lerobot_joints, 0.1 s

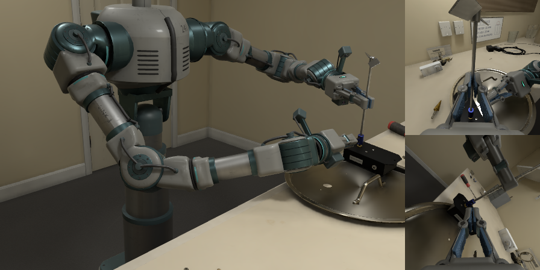R joints 48 -1 -48 72 -80 44 -118, 524 234 80, 4 100 -9, 62 4 79, 1. L joints 9 70 -10 127 -139 19 25, 530 280 171, 87 -47 -13, -48 -87 -10, 3. Torso joints 335. Base. Camera 964 -669 414, -69 65 -33, 68 73 2
{"right_j1.pos": 47.5, "right_j2.pos": -1.2, "right_j3.pos": -47.9, "right_j4.pos": 71.6, "right_j5.pos": -80.0, "right_j6.pos": 44.3, "right_j7.pos": -117.5, "right_grip.pos": 1, "left_j1.pos": 8.6, "left_j2.pos": 70.0, "left_j3.pos": -9.8, "left_j4.pos": 127.0, "left_j5.pos": -139.5, "left_j6.pos": 19.3, "left_j7.pos": 25.4, "left_grip.pos": 4, "t1.pos": 335.5, "forward.pos": 0.0, "left.pos": 0.0, "turn_left.pos": 0.0}

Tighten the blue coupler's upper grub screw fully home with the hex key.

{"right_j1.pos": 48.9, "right_j2.pos": -0.5, "right_j3.pos": -50.0, "right_j4.pos": 71.4, "right_j5.pos": -78.2, "right_j6.pos": 43.2, "right_j7.pos": -91.8, "right_grip.pos": 0, "left_j1.pos": 8.5, "left_j2.pos": 70.1, "left_j3.pos": -10.0, "left_j4.pos": 126.9, "left_j5.pos": -139.2, "left_j6.pos": 19.3, "left_j7.pos": 25.5, "left_grip.pos": 0, "t1.pos": 335.2, "forward.pos": 0.0, "left.pos": 0.0, "turn_left.pos": 0.0}
